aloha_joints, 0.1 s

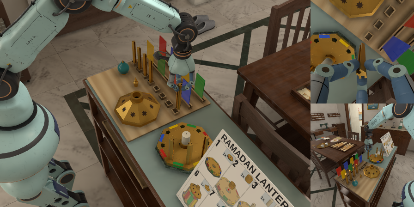R joints 20 36 83 2 57 -31, 533 -197 189, 0 0 -100, 99 16 0, 10, tips 0 -14 146, 11 6 146, -11 6 146. Torso joints 310. Base. Camera 29 -915 1052, 33 59 -74, 87 -50 -1
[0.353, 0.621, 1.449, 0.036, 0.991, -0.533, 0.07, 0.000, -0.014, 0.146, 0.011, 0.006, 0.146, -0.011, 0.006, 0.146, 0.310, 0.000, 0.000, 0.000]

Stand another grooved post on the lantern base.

[0.391, 0.618, 1.456, 0.039, 0.949, -0.274, 0.00, 0.000, -0.004, 0.141, 0.000, 0.000, 0.140, 0.000, -0.002, 0.140, 0.310, 0.000, 0.000, 0.000]
